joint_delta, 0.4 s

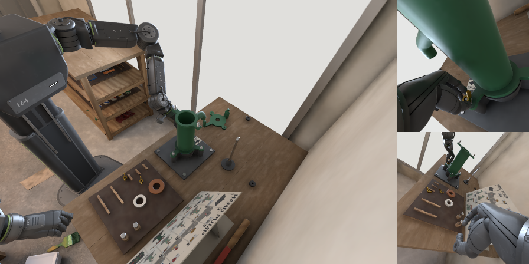R joints 103 79 -124 116 96 -35 -22, 442 -281 205, 0 0 -100, 64 77 0, 10, tips 14 23 91, 14 55 92, 6 37 62, -8 34 56, -18 33 50. L joints 82 54 -121 103 28 -60 111, 526 300 92, 4 -1 -100, -87 -49 -3, 7, tips 12 -29 105, 20 -48 106, 4 -48 105, -9 -36 47, -18 -35 43. Torso joints 800. Base. Camera 828 -253 839, -22 60 -77, 90 43 7

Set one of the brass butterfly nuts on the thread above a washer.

R500500500500500500500500t500500500i500500500m500500500r500500500l500500500 L500500500502500499500508t500505500i500494500m500494500r500500500l500500500 B500500500
